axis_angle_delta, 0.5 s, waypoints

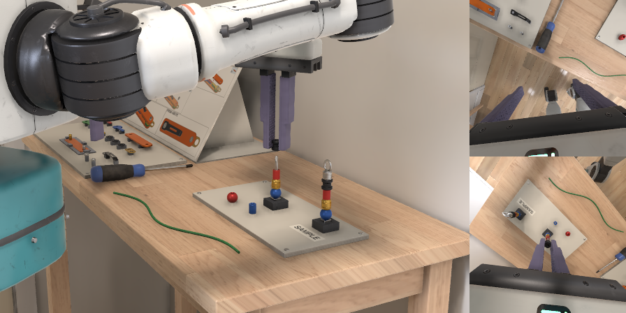R 534 -218 120, 0 0 -100, 0 100 0, 15. L 423 123 128, 0 0 -100, 0 -100 0, 128. Base. Camera -580 -701 448, 86 43 -28, 45 -89 0

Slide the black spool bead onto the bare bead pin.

right position: 0.0 0.0 -1.9; rotation: 0.54 -0.78 -0.31 0.1; gripper: 0.0
left position: 0.0 0.0 0.0
